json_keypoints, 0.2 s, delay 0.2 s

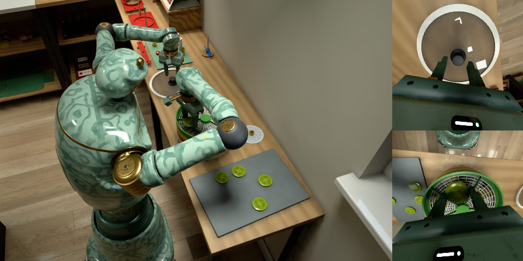R 344 15 177, 0 0 -100, -30 95 0, 54. L 391 440 69, 0 -1 -100, -81 58 0, 46. Base. Camera 78 -827 1107, 22 63 -75, 94 -33 0
{"right": {"points": [343.5, 14.0, 296.7, 354.5, -20.5, 176.6, 332.5, 49.6, 176.9]}, "left": {"points": [391.4, 440.8, 189.4, 364.2, 459.1, 69.3, 418.3, 420.5, 69.5]}, "base": [0.0, 0.0, 0.000]}

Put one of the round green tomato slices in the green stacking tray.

{"right": {"points": [343.7, 13.4, 297.0, 354.7, -20.9, 176.8, 332.7, 48.9, 177.1]}, "left": {"points": [391.9, 448.1, 185.9, 365.0, 467.4, 65.9, 418.8, 428.5, 65.9]}, "base": [0.2, 0.0, 0.000]}
